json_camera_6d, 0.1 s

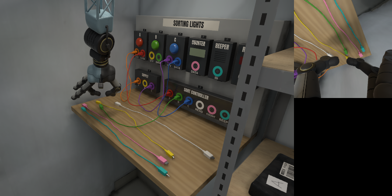R -204 -15 886, -11 70 71, -99 -2 -14, 19, tips 0 -22 158, 30 123 159, 0 20 160, -30 125 157. Camera 447, 3 -92 -40
{"arm": {"position": [-0.204, -0.015, 0.886], "rotation": [0.083, 0.714, -0.695, -0.990, -0.020, -0.140], "gripper": 0.019, "thumb": [0.000, -0.022, 0.158], "index": [0.030, 0.123, 0.159], "middle": [0.000, 0.020, 0.160], "ring": [-0.030, 0.125, 0.157]}}

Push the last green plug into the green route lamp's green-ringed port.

{"arm": {"position": [-0.221, -0.013, 0.919], "rotation": [0.230, 0.714, -0.661, -0.956, 0.038, -0.291], "gripper": 0.020, "thumb": [0.000, -0.022, 0.158], "index": [0.030, 0.125, 0.157], "middle": [0.000, 0.020, 0.160], "ring": [-0.030, 0.125, 0.156]}}
